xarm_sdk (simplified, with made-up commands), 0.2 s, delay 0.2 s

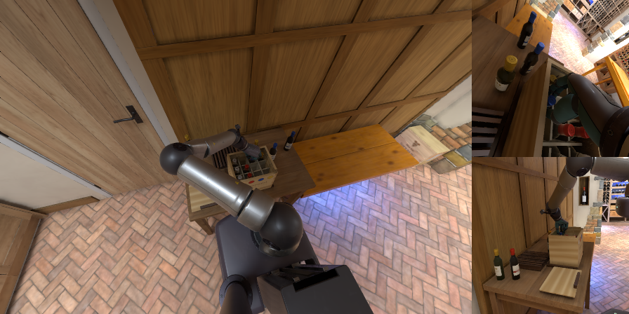R 498 -97 182, 0 0 -100, -25 -97 0, 23, tips 15 27 124, 23 66 126, 5 65 126, -10 43 56, -22 42 51. Base. Camera 11 137 991, 53 -15 -84, -26 -97 0
arm.set_servo_cartesian([498.3, -97.3, 181.8, 179.9, 0.1, -14.6])
arm.set_gripper_position(205)
arm.move_thumb(15.3, 27.4, 124.0)
arm.move_index(23.3, 65.8, 125.6)
arm.move_middle(5.4, 65.3, 125.6)
arm.move_ring(-9.9, 43.0, 56.1)
arm.move_little(-22.0, 41.6, 50.7)
base.move(0.0, 0.0, 0.0)

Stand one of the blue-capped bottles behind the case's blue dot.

arm.set_servo_cartesian([491.7, -97.1, 219.8, 179.9, 0.1, -14.5])
arm.set_gripper_position(435)
arm.move_thumb(15.3, 15.4, 124.0)
arm.move_index(23.3, 82.9, 124.5)
arm.move_middle(5.4, 78.3, 125.6)
arm.move_ring(-9.9, 40.8, 62.5)
arm.move_little(-22.0, 40.6, 54.7)
base.move(0.1, -0.1, 0.0)
